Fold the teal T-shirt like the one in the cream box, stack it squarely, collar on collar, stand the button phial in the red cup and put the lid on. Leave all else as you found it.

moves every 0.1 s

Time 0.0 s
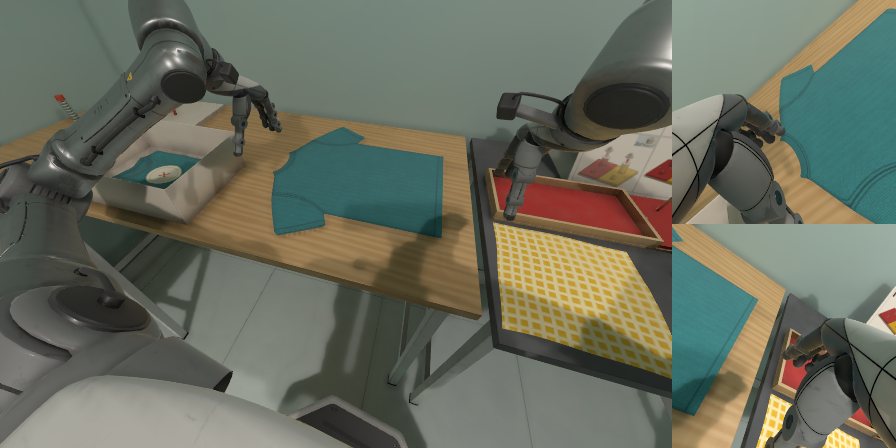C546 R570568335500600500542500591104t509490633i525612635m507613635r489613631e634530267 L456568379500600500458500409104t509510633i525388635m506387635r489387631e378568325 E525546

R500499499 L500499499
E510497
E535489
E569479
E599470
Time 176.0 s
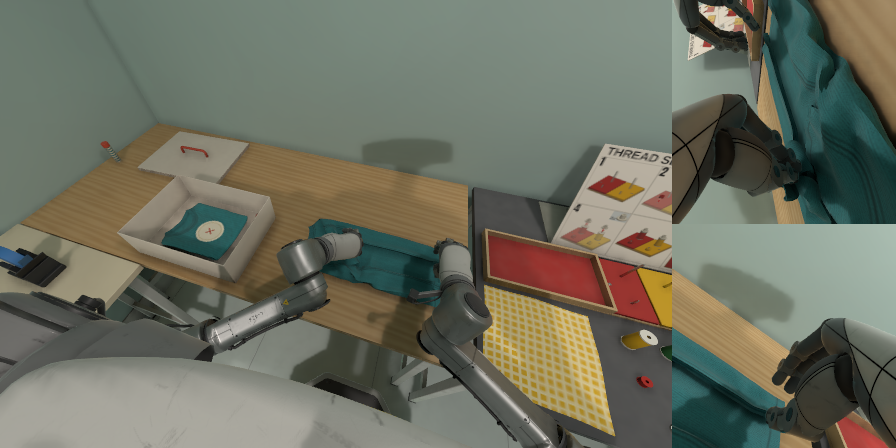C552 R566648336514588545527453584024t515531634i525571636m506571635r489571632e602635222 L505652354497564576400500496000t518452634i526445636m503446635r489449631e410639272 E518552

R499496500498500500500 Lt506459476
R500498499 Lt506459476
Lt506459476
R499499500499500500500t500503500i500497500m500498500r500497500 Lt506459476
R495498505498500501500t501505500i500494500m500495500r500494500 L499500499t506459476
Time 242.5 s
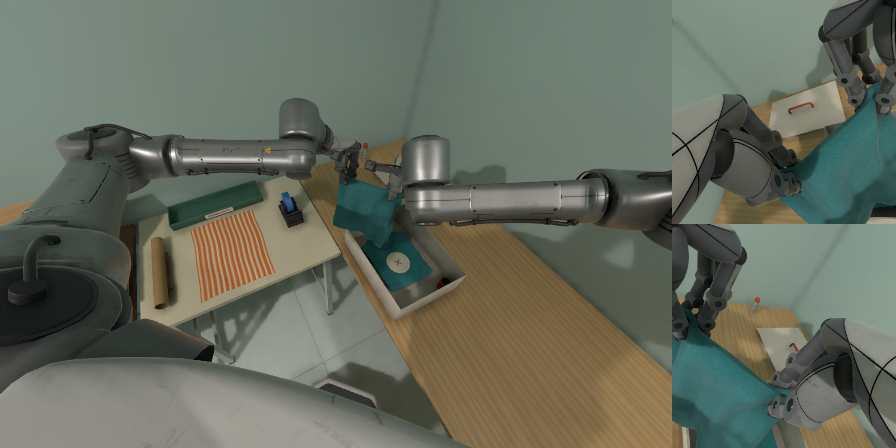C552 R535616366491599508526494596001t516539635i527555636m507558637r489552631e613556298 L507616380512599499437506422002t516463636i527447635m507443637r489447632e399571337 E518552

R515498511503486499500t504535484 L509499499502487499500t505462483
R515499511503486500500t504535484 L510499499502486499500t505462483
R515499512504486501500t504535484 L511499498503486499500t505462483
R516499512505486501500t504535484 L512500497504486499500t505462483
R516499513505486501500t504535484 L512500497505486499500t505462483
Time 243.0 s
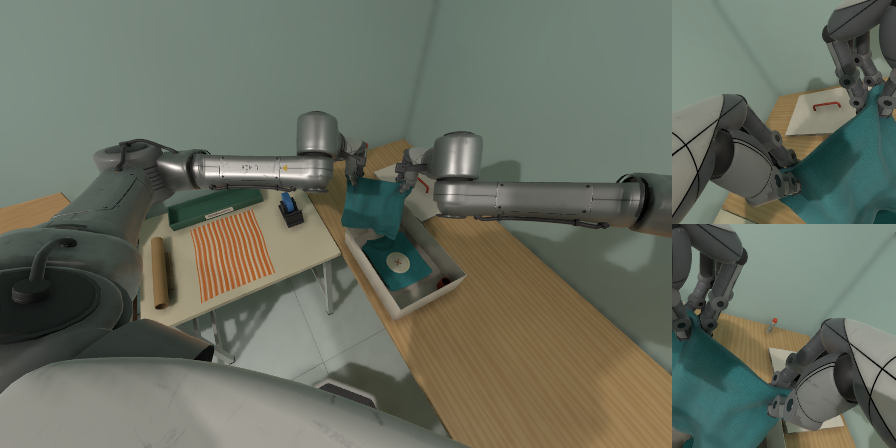C552 R542616372490599511503489599001t516539635i527555636m507558637r489552631e622555292 L512616380514599505457511411002t516463636i527447635m507443637r489447632e407579339 E518552

R515500513504486502500t504535484 L512500497505486499500t505462483e525514505
R514500513504486502500t504535484 L512500497505486500500t505462483e526511506
R513500513505486501500t504535484 L512500497505486500500t505462483
R512499513505487501500t504535484 L512500496504486499500t505462484
R511500512504487501500t504535484e501493500 L511501496504487499500t505462484
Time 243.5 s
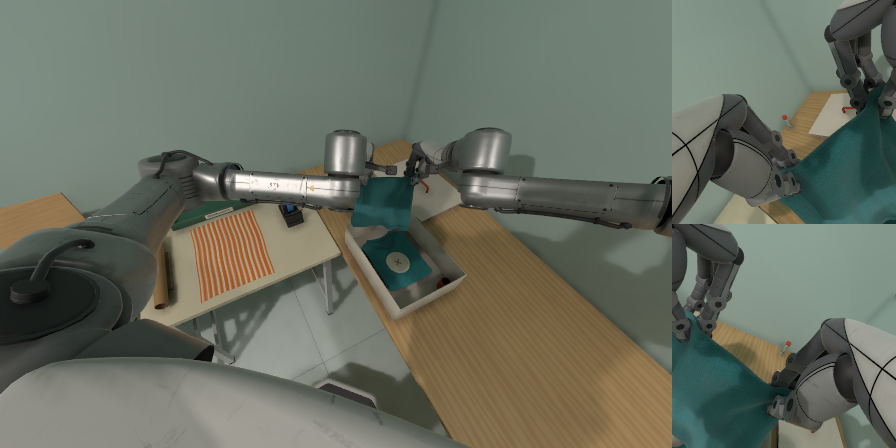C552 R549617380485598515478481596001t517539635i527555636m507558637r489552631e626554287 L518616380513598517481519404002t516463636i527447635m507443637r489447632e420586341 E518552

R509500511504487502500t504535484e500491501 L510501496504487500500t505462483
R508500510505488502500t504535484e498491503 L510501496504487500500t505462483
R507500508504489501500t504535484e497493504 L510500496504488500500t505462483i493519491
R507501507504489501500t504535484e496492504 L509502496505490500500t505462483
R506505507505490502500t504535484 L507505496505491500500t505462483m499514493
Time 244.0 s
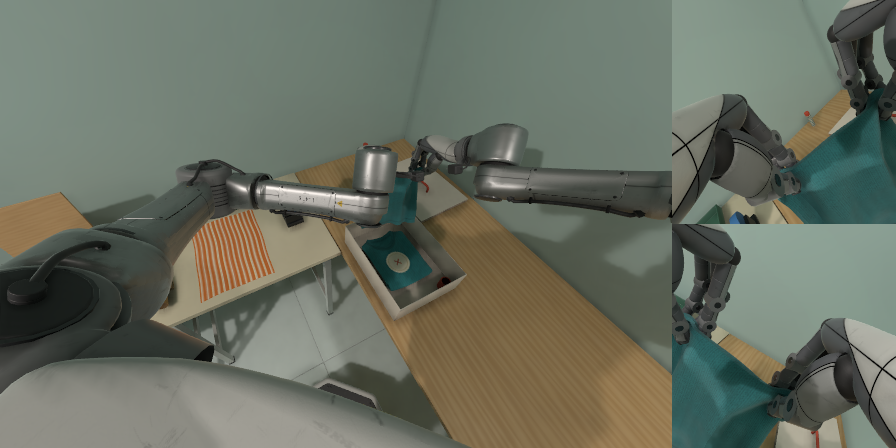C552 R554617387479596519455473586001t517539635i527555636m507558637r489552631e626549288 L524617379509596527505527404002t516462636i525445636m507443637r489448632e433592341 E518552

R504505507505491503500t504535484 L506506497505491501500t505462484
R503510504503492503500t504535484 L506510496504492501500t505462483
R503509504503493503500t504535484 L506509497504492501500t505462483i495521490
R502509503503494502500t504535484 L504510497504493501500t505463483
R501508502503495501500t504535484 L504508497504495501500t505463483
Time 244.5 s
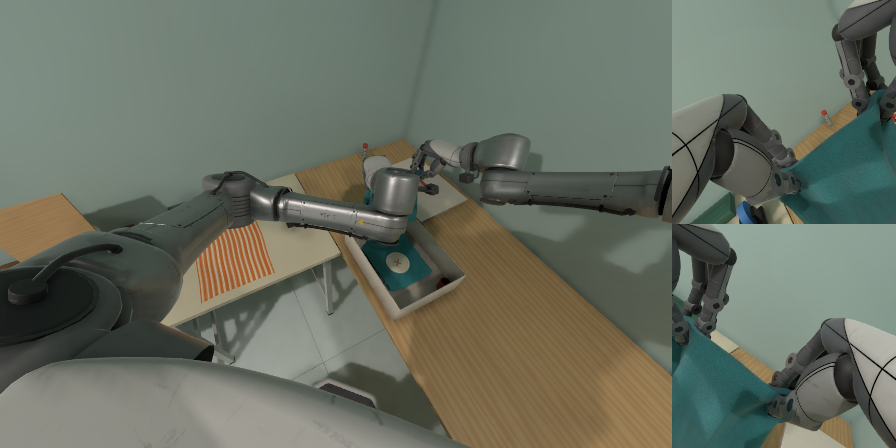C552 R555622390471593521446466577001t517539635i527555636m507558637r489552631e623549290 L527622378503594535518534408002t516462636i525445636m509443638r489448632e443597339 E518552

R501506501503496501500t504535484 L503506497503496500500t505463483
R501504501502497501500t504535484 L502504497502497500500t505463483
Rt504535484 L501501498501498500500t505463483
Rt504535484 L499499499t505463483
R498499498t504535484 Lt505463483
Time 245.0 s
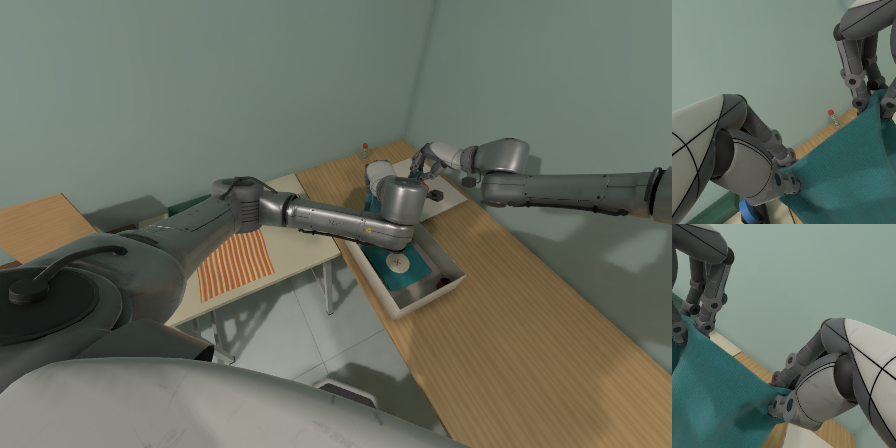C552 R556625391469592523442463573001t517539635i527555636m507558637r489552631e622550291 L528625377501592539523537410002t516462636i526445636m509443638r489448632e446599338 E518552

Rt504535484 Lt505463483
Rt504535484 L499499499t505463483
Rt504535484 Lt505463483
R497500499t504535484 L498500500t505463483
Rt504535484 Lt505463483
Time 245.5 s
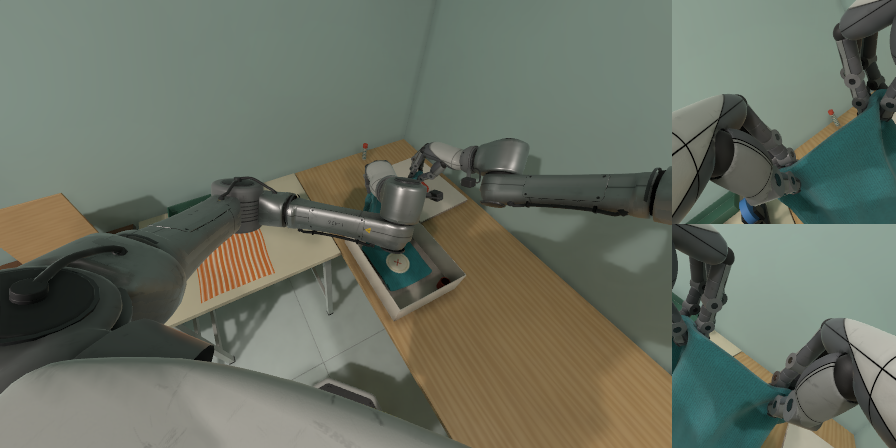C552 R556625391469592523442463573001t517539635i527555636m507558637r489552631e622551291 L528625377501592538523537410002t516462636i526445636m509443638r489448632e446599338 E518552

Rt504535484 L498499500t505463483
Rt504535484 Lt505463483
Rt504535484 Lt505463483
Rt504535484 Lt505463483
Rt504535484 Lt505463483
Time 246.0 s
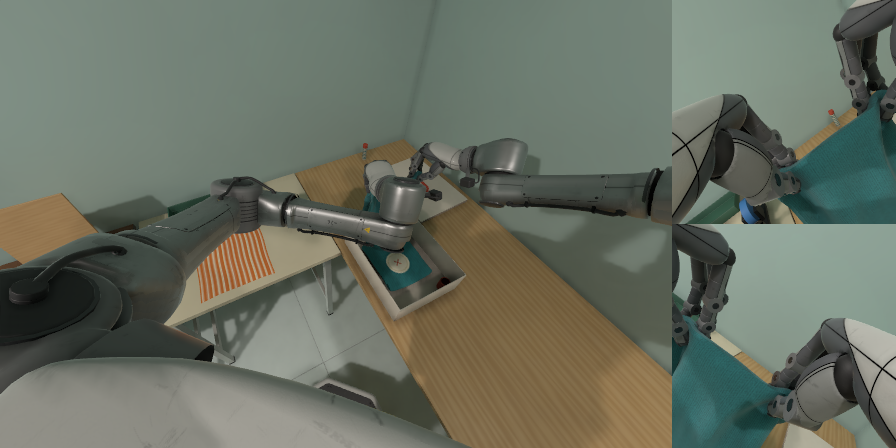C552 R556625392469592523442463573001t517539635i527555636m507558637r489552631e622551291 L528625378501592538523537410002t516462636i526445636m509443638r489448632e445599338 E518552

Rt504535484 Lt505463483
Rt504535484 Lt505463483
Rt504535484 Lt505463483
Rt504535484 Lt505463483
R497497501t504535484 L498497501t505463483
R496495504t504535484 L496495504t505463483e498494505
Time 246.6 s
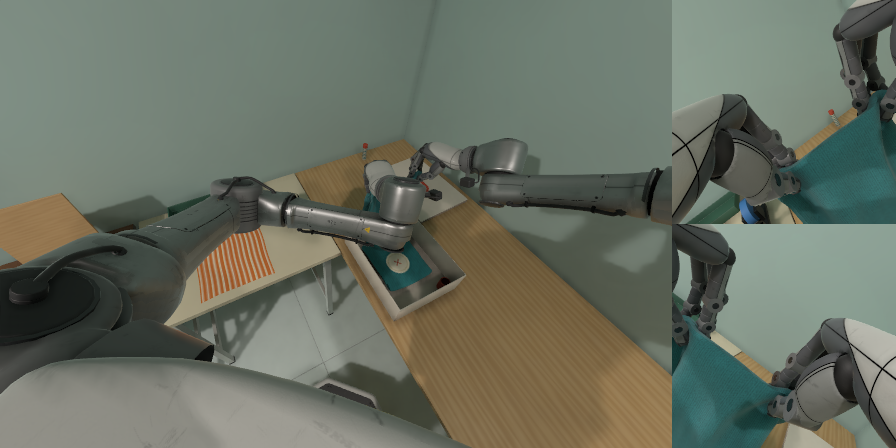C552 R555625392469592523442463573001t517539635i527555636m507558637r489552631e622550292 L527625378501592538523537410002t516462636i526445636m509443638r489448632e445599338 E518552

R494493507t504535484 L495494508t505463483
R494493510t504535484 L494493510t505463483
R493492512t504535484 L492492512t505463483
R491492513t504535484 L491492514t505463483
R491493515t504535484 L491493516t505463483
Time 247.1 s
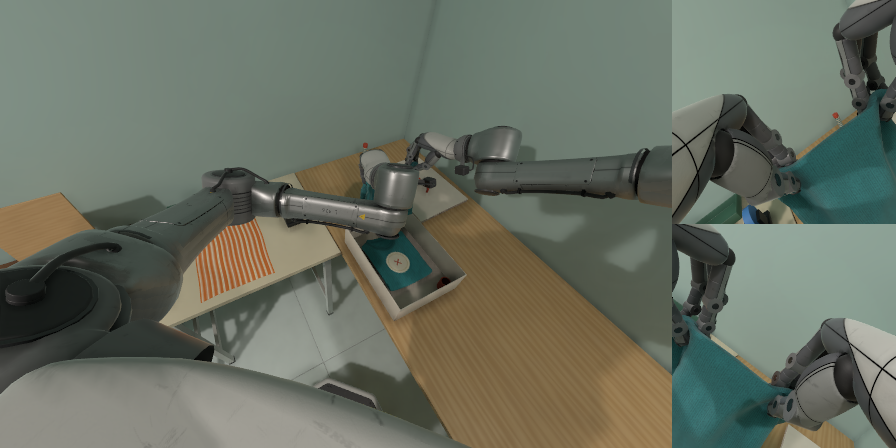C552 R552621398469592523442463573001t517539635i527555636m507558637r489552631e616546297 L524621384501592538523537410002t516462636i526445636m509443638r489448632e442595340 E518552

R490494517t504535484 L490494517t505463483
R489497520t504535484 L489497520t505463483
R488499523t504535484 L488499523t505463483e489490504
R487503525t504535484 L486503525t505463483
R485506526t504535484 L485506526t505463483
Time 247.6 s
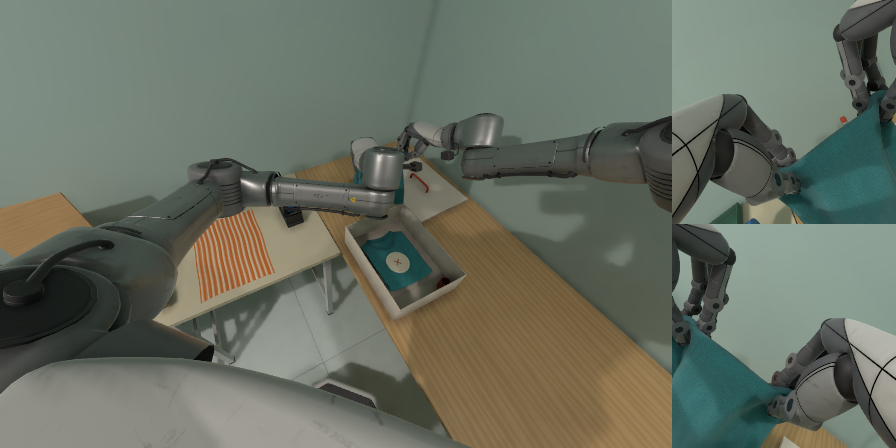C552 R547620410469592522442463573001t517539635i527555636m507558637r489552631e601544306 L519620396500592538523537410002t516462636i526445636m509443638r489448632e437591342 E518552

R487509522t504535484 L487509523t505463483
R490510516t504535484 L491510517t505463483
R495515508t504535484 L495515508t505463483
R498521501t504535484 L498521502t505463483e500507496
R500526498t504535484 L500526499t505463483e502509496
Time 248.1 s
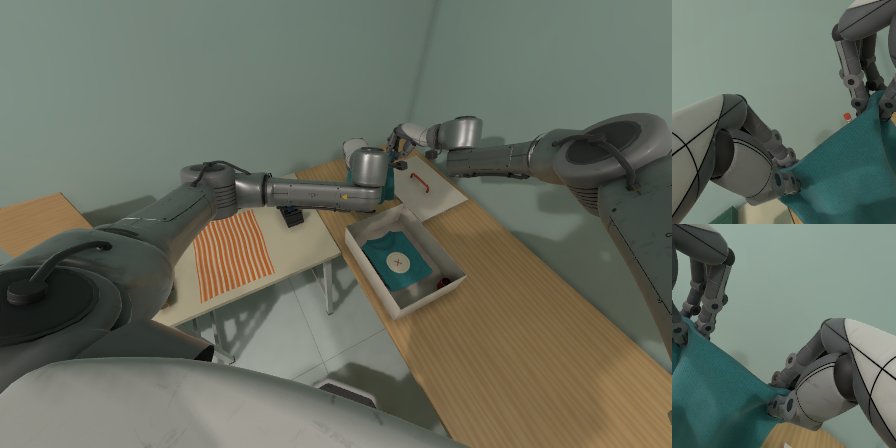C552 R542628418469592522442463573001t517539635i527555636m507558637r489552631e587554312 L515628404500592538523537410002t516462636i526445636m509443638r489448632e434592341 E518552

R501529497t504535484 L500529499t505463483e503512494
R500527497t504535484 L500527499t505463483e504512494
R500522497t504535484 L500522498t505463483e505509495
R502518493t504535484e493526497 L501517494t505463483
R504513488t504535484e505518495 L504513490t505463483
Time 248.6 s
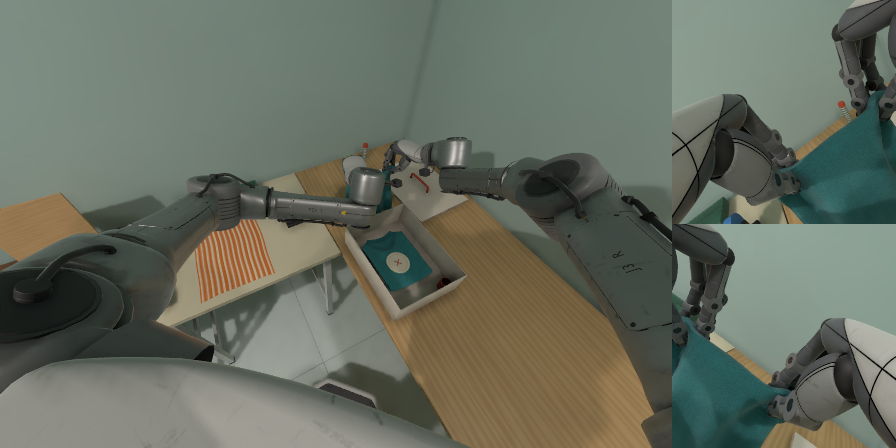C552 R542642418469592522442463573001t517539635i527555636m507558637r489552631e583567311 L515642404501592538523537410002t516462636i526445636m509443638r489448632e435598338 E518552

R507509485t504535484e513509494 L507510487t505463483
R508507483t504535484e515503494 L508507485t505463483
R507506484t504535484 L506505486t505463483
R505504486t504535484 L505504488t505463483
R502502490t504535484 L503502492t505463483
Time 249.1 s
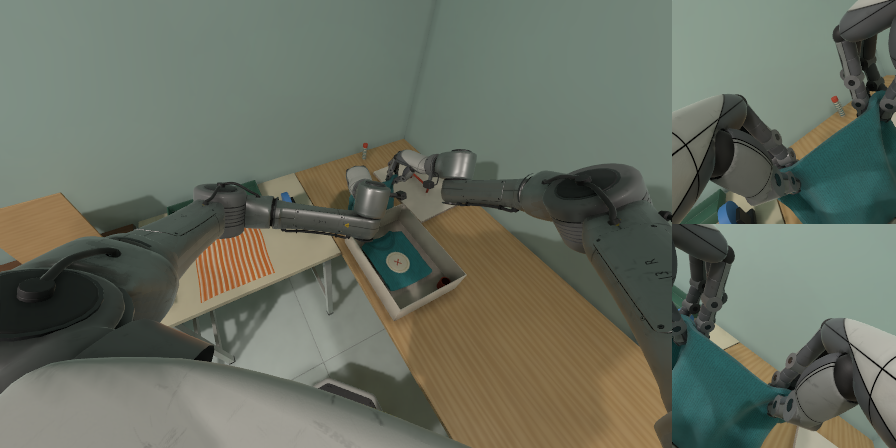C552 R546646412469592523442463573001t517539635i527555636m507558637r489552631e592568308 L518646398501592539523537410002t516462636i526445636m509443638r489448632e436601336 E518552

Rt504535484 Lt505463483
Rt504535484 Lt505463483
R500498497t504535484 Lt505463483
Rt504535484 L500499499t505463483
Rt504535484 Lt505463483
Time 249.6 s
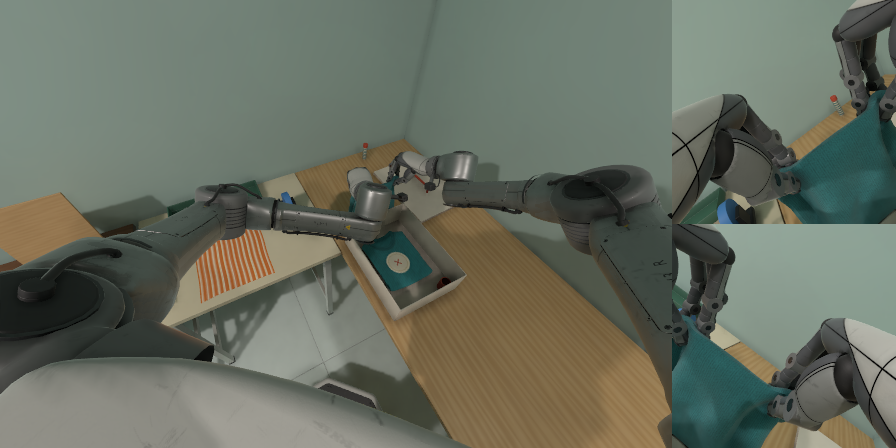C552 R546647411469592523442463573001t517539635i527555636m507558637r489552631e593568307 L518647397501592538523537410002t516462636i526445636m509443638r489448632e437602336 E518552

Rt504535484 Lt505463483
Rt504535484 Lt505463483
R501498496t504535484 Lt505463483
Rt504535484 Lt505463483
Rt504535484 L501498498t505463483
Rt504535484 Lt505463483
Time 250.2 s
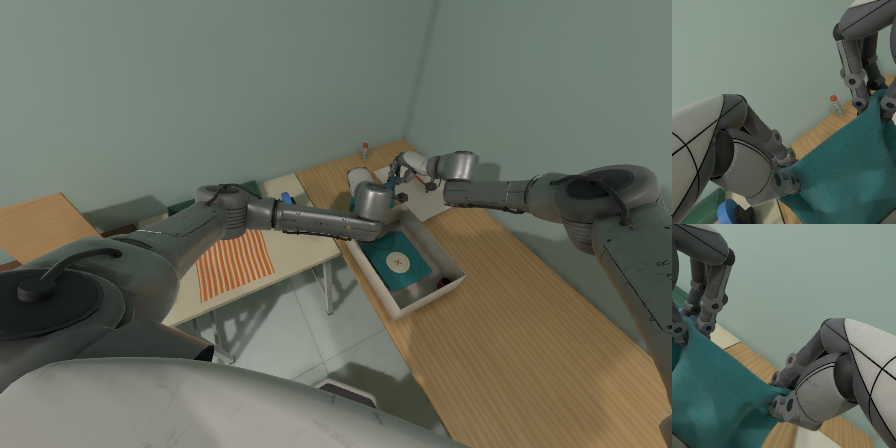C552 R546646411469592523442463573001t517539635i527555636m507558637r489552631e594568307 L518646397501592538523537410002t516462636i526445636m509443638r489448632e437602336 E518552

Rt504535484 Lt505463483
Rt504535484 L499499499t505463483
Rt504535484 Lt505463483
Rt504535484 Lt505463483
Rt504535484 Lt505463483
Rt504535484 Lt505463483
Rt504535484 Lt505463483
Rt504535484 Lt505463483
Rt504535484 Lt505463483
Rt504535484 Lt505463483
Rt504535484 Lt505463483
Rt504535484 Lt505463483
Rt504535484 Lt505463483
Rt504535484 Lt505463483
Rt504535484 Lt505463483
Rt504535484 Lt505463483
Rt504535484 Lt505463483
Rt504535484 Lt505463483
Rt504535484 Lt505463483
Rt504535484 Lt505463483
Rt504535484 Lt505463483
Rt504535484 Lt505463483
Rt504535484 Lt505463483
Rt504535484 Lt505463483
Rt504535484 Lt505463483
Rt504535484 Lt505463483
Rt504535484 Lt505463483
Rt504535484 Lt505463483
Rt504535484 Lt505463483
Rt504535484 Lt505463483
Rt504535484 Lt505463483
Rt504535484 Lt505463483
Rt504535484 Lt505463483
Rt504535484 Lt505463483
R500499496t504535484 L501499498t505463483
R502499493t504535484 L502499494t505463483
R504499489t504535484 L504499490t505463483
R506499485t504535484 L506499486t505463483
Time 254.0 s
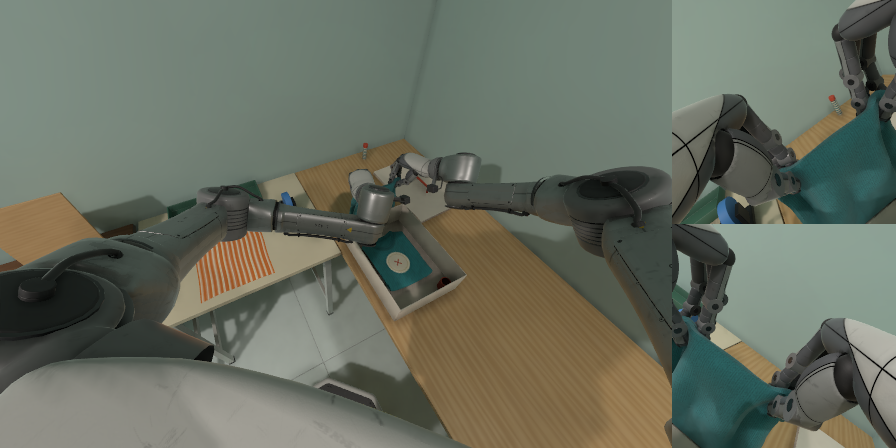C552 R548646408469592523442463573001t517539635i527555636m507558637r489552631e597567306 L520647394501592538523537410002t516462636i526445636m509443638r489448632e438602335 E518552

R508500481t504535484 L508499483t505463483
R510501479t504535484 L509500480t505463483
R510501477t504535484 L510502478t505463483e510505497
R511504475t504535484 L511504477t505463483e512506496
R511506474t504535484 L512506475t505463483e513508494
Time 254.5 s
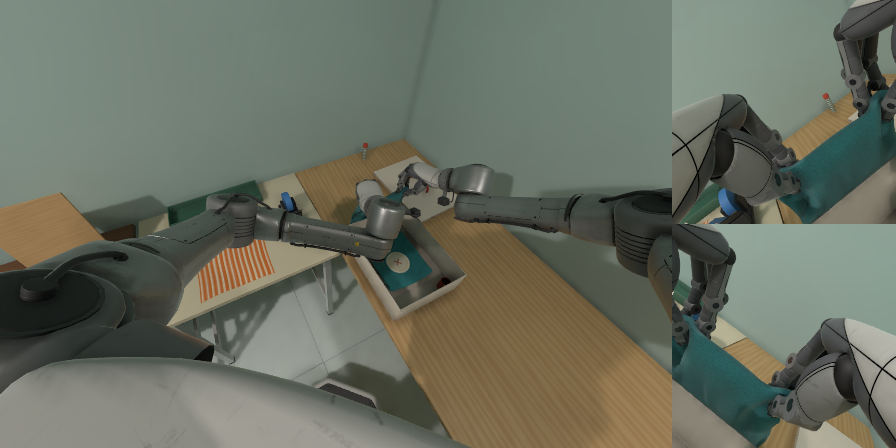C552 R553648398469592523442463573001t517539635i527555636m507558637r489552631e610569298 L525648384501592539523537410002t516462636i526445636m509443638r489448632e442606333 E518552

R511509474t504535484 L512509474t505463483e514510492
R511511474t504535484 L512511475t505463483e514511492
R510514476t504535484 L511515477t505463483e513512491
R509517477t504535484 L510517478t505463483e512512490
R508519479t504535484 L508519480t505463483e511511489
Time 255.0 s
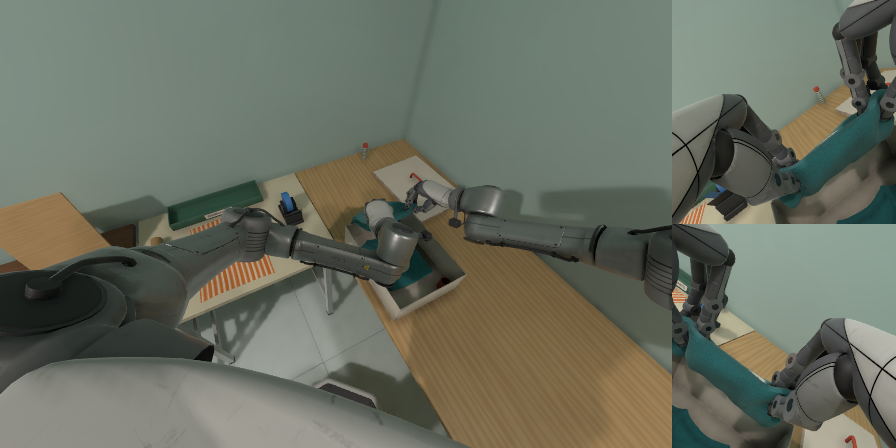C552 R559656386469592523442463573001t517539635i527555636m507558637r489552631e620576287 L531656372501592539523537410002t516462636i526445636m509443638r489448632e448612329 E518552

R507520481t504535484 L507519482t505463483e511510489
R507518483t504535484 L506518484t505463483e510509490
R506517485t504535484 L506516485t505463483
R504514487t504535484 L505514487t505463483
R503512489t504535484 L504513489t505463483
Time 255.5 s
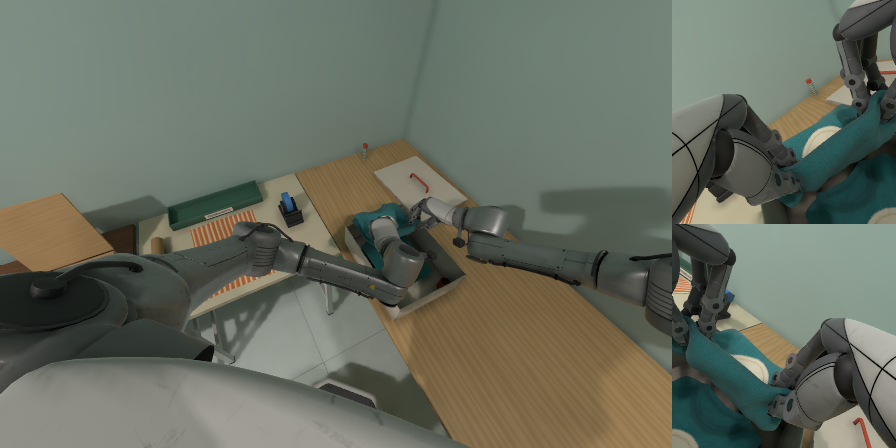C552 R562665378469592523442463573001t517539635i527555636m507558637r489552631e623583281 L534665364500592539523537410002t516462636i526445636m509443638r489448632e452617323 E518552

R502510491t504535484 L503510491t505463483
R502507493t504535484 L502507494t505463483
Rt504535484 L500503497t505463483
R499500498t504535484 Lt505463483
Rt504535484 Lt505463483
Rt504535484 Lt505463483
Rt504535484 Lt505463483
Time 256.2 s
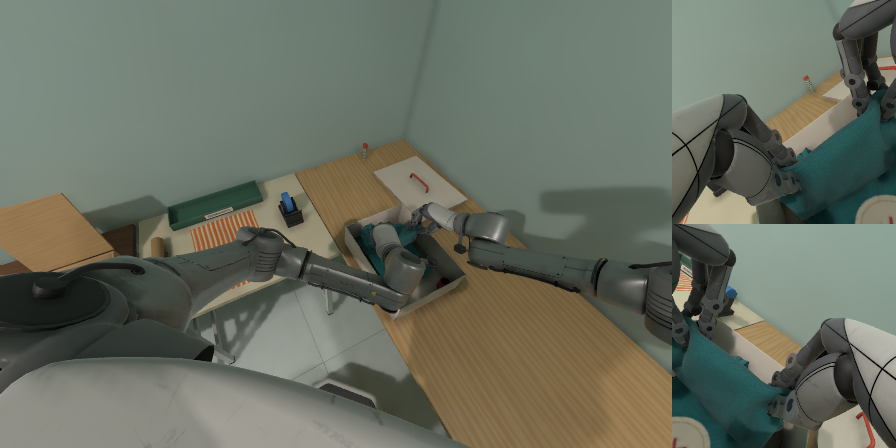C552 R563668376469592523442463573001t517539635i527555636m507558637r489552631e623586279 L535668363501592538523537410002t516462636i526445636m509443638r489448632e454619321 E518552

Rt504535484 Lt505463483
R498499500t504535484 Lt505463483
Rt504535484 L498499500t505463483
R498499500t504535484 Lt505463483
R498499499t504535484 Lt505463483
Rt504535484 Lt505463483
Rt504535484 Lt505463483
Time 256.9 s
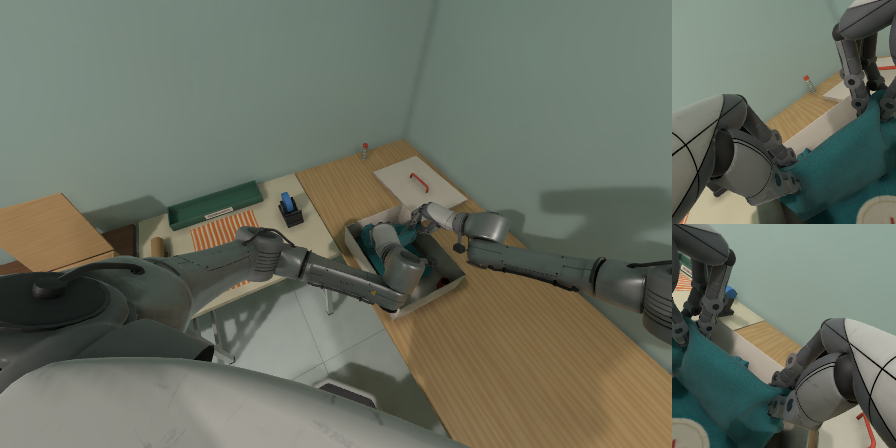C552 R563668377469592523442463573001t517539635i527555636m507558637r489552631e623586279 L535668363501592538523537410002t516462636i526445636m509443638r489448632e453619321 E518552

Rt504535484 Lt505463483
Rt504535484 Lt505463483
Rt504535484 Lt505463483
Rt504535484 Lt505463483
Rt504535484 Lt505463483
Rt504535484 Lt505463483
R499500498t504535484 L499500498t505463483
R500502496t504535484 L500502496t505463483
R501505494499500499500t504535484 L501505494499500500500t505463483
R503507492t504535484 L503508492t505463483
R504509490498500499500t504535484 L504510490498500499500t505463483
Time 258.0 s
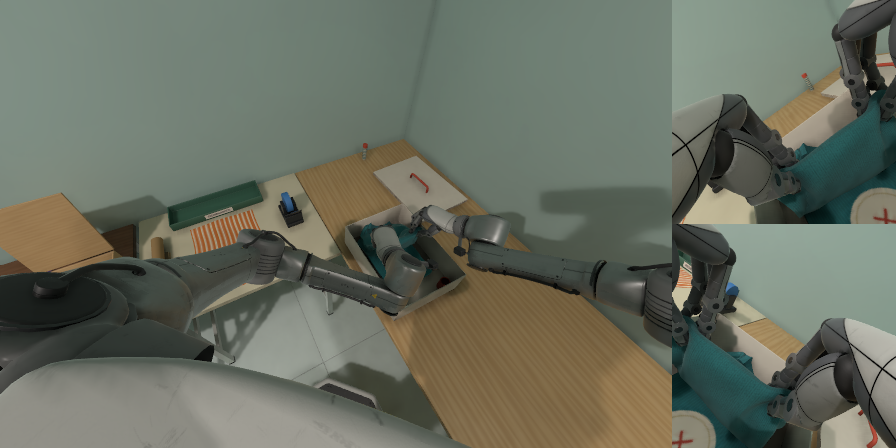C552 R564671375470593522442464573001t517539635i527555636m507558637r489552631e624587278 L536671361500593538523536410002t516462636i526445636m509443638r489448632e455620320 E518552

R504512487498500499500t504535484 L505511488497500499500t505463483e506504496
R505513486498500498500t504535484 L505513486497500499500t505463483e507504495
R506514485498500498500t504535484 L505514485498500499500t505463483
R506513485497500497500t504535484 L506514485497500499500t505463483
R506514484495499496500t504535484 L507513485494500498500t505463483
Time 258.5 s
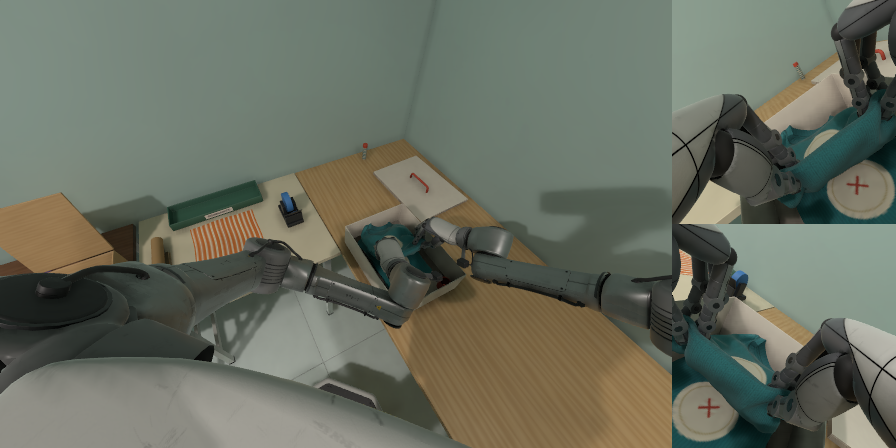C552 R568678368473595518441469575001t517539635i527555636m507558637r489552631e625589275 L540678354502594533524531408002t516462636i526445636m509443638r489448632e458623316 E518552

R506513484494499496500t504535484 L506513485493500498500t505463483
R505512486494500495500t504535484 L506513486493500498500t505463483
R504511486494500495500t504535484 L505511487493500498500t505463483
R503510487495500496500t504535484 L504509488493500498500t505463483
R503507489496500496500t504535484 L504508489494500498500t505463483
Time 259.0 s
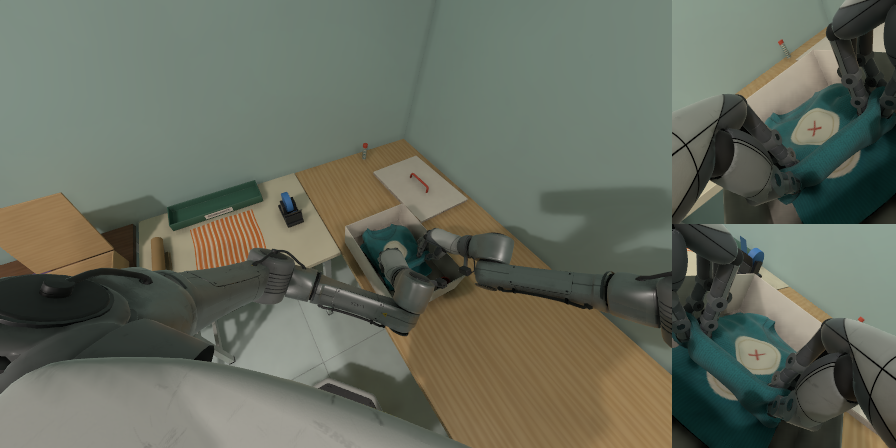C552 R571685360480598508439481577001t517539635i527555636m507557637r489552631e626586276 L543685346505598520525518405002t516462636i526445636m509443638r489448632e460626311 E518552

R502506491496500497500t504535484 L503506491496500499500t505463483e504500499
R502503494497500498500t504535484 L501504494498500499500t505463483
Rt504535484 L500501498t505463483
Rt504535484 Lt505463483
Rt504535484 Lt505463483
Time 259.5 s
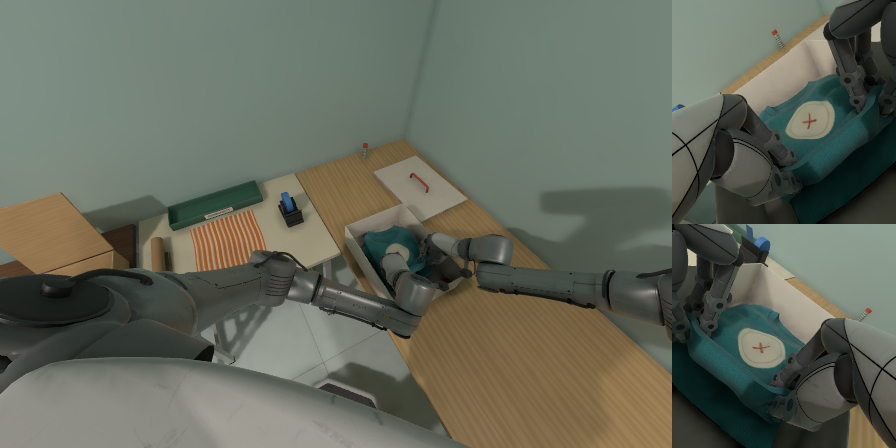C552 R573687358483598504439486578001t517539635i527555636m507557637r489552631e626584277 L545687344506598516525514404002t516462636i526445636m509443638r489448632e460627311 E518552

Rt504535484 L499499499t505463483
Rt504535484 Lt505463483
R499500498t504535484 L499500498499500500500t505463483
R499501497499499499500t504535484 L499500497t505463483
R499502496t504535484 L500501496498499499500t505463483
R500502496498499498500t504535484 L501502495498499499500t505463483
R500502495498498498500t504535484 L501502494497499499500t505463483
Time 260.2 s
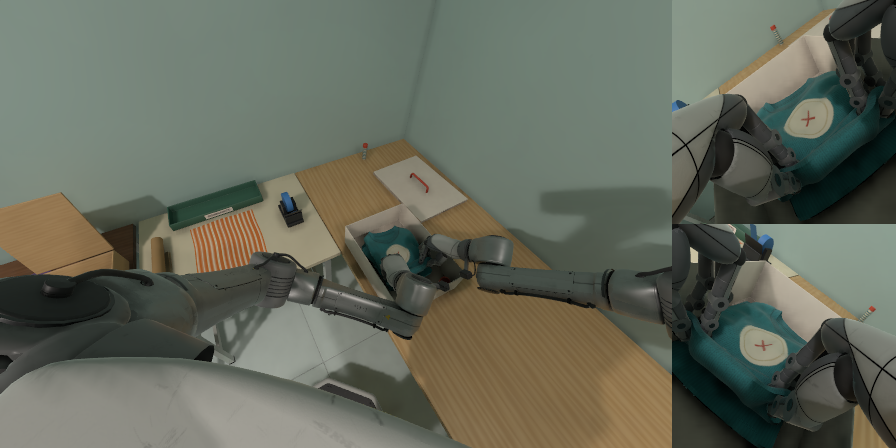C552 R573688357484599503438487577001t516539635i527555636m507557637r489552631e626583278 L545688343507599514526512404002t516462636i526445636m509443638r489448632e461627310 E518552

R500502495498498498500t504535484 L501503493497498499500t505462483
R500504494497498498500t504535484 L501503493497498499500t505462483
R500503494497498497500t504535484 L502503492497498499500t505462483
R500503495498498497500t504535484 L502503493497498499500t505462483
R500503494498498498500t504535484 L501503493497498499500t505462483
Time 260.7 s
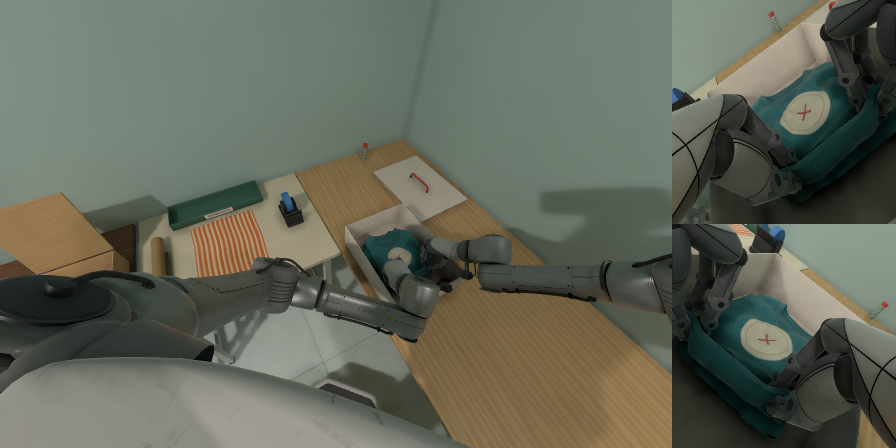C552 R574690354488599498435494575001t516539635i527555636m507557637r489552631e624580281 L547690339508599509529506405002t516462636i526445636m509443638r489448632e463629307 E518552

R500502495498498499500t504535484 L500502494t505462483
R499502496498499499500t504535484 L500502495498499499500t505462483
Rt504535484 L500502497t505462483
Rt504535484 Lt505462483
Rt504535484 Lt505462483
Rt504535484 Lt505462483
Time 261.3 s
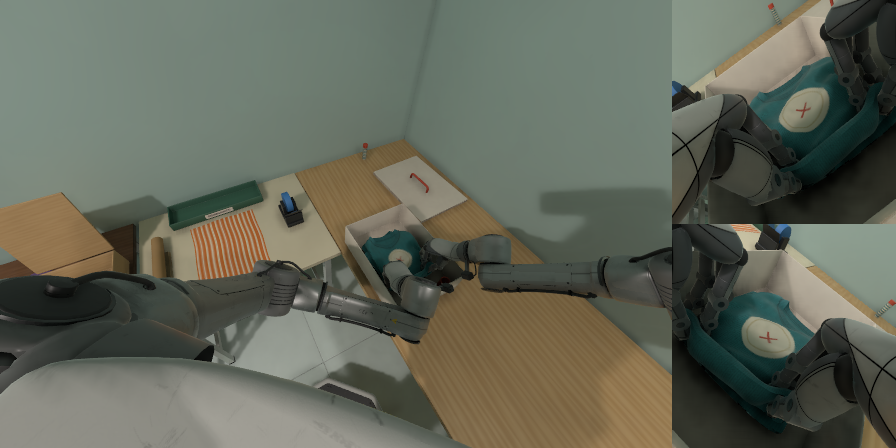C552 R574691353490599496433496574001t516539635i527555636m507557637r489552631e623579283 L547691337509599507531504405002t516462636i526445636m509443637r489448632e463629306 E518552

R499501498t504535484 Lt505462483
Rt503530487i495485493m499491495r500503501 Lt504468486i495516493m497510494r500498500
R499500498t501511495i498503500m500504498r500513501 Lt501487494i498499498m498496497r500491500
Rt498491498i500517500m500512498r500526502 L499500499t498508498i500483500m499483499r500480500
Rt498485499i498521500m500518499r500520500 Lt498515499i500479500m499480500r500477500
Rt497482500i499522499m500518500r500509499 Lt497518500i499479499m499482500r500482499
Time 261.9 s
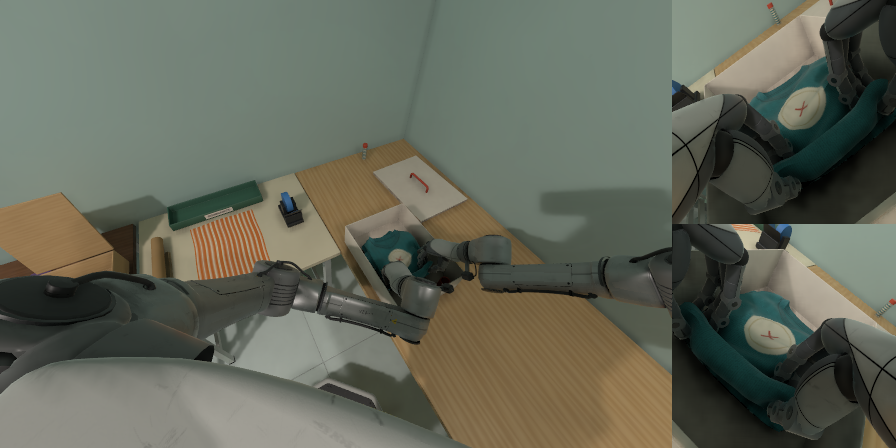C552 R574691353490599496433496574019t516533633i526568636m507568634r489573633e623579283 L547691337509599506531503405021t516467634i525432636m507430636r489430632e463629306 E518552

Rt498489501i497516498m500515500r500505499 Lt498511500i499489499m499488499
Rt499497501i497510498m500510500 Lt500503500i500497500m499492499r500497500
Rt500501500 Lt500499500
Ri500498501 Lm500498500
R499498499i501494502m500501501 L499498499i500501500m501500500
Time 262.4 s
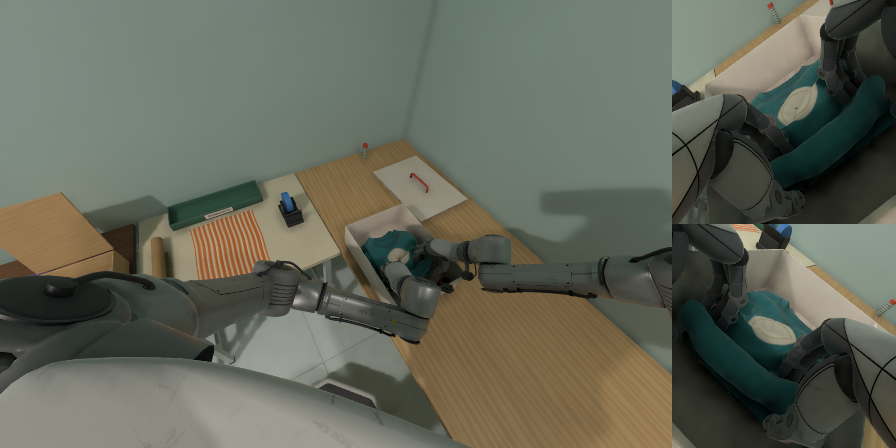C552 R574691353490599496433496574043t514524634i523584634m507583634r489578632e623579283 L547691337509599506531503405041t514477634i525422636m506417635r489421631e463629306 E518552

Rm500499501 Lm501502500
R499497498i501496500m500498501 L499498499
R499497498m500497500 L500497499m500504501
R500497498m500497500 L500497498
R499497498m500497500 L499497498
